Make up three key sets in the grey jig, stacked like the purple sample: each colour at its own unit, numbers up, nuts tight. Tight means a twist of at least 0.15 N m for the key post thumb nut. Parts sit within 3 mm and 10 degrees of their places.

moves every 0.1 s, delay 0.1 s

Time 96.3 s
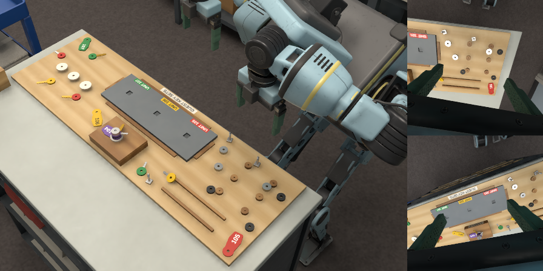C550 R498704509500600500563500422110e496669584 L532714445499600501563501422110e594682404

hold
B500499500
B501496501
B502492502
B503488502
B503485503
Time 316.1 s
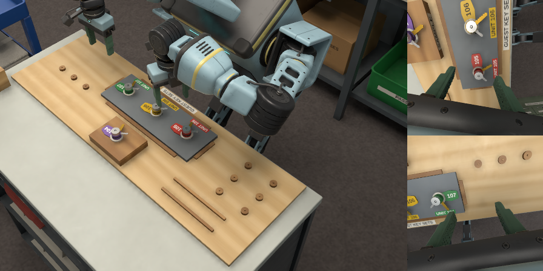C550 R421740543500600500423500564070e396709612 L478740487500600500591500541070e538703442

hold
hold
hold
hold
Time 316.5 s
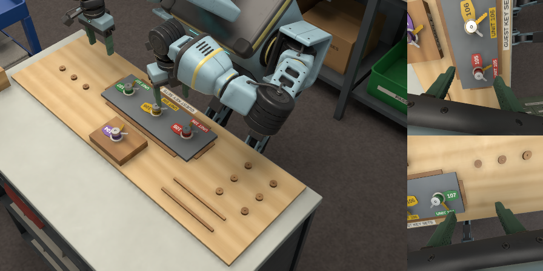C550 R421740543500600500423500564070e396709612 L478740488500600500591500541070e538703442

done
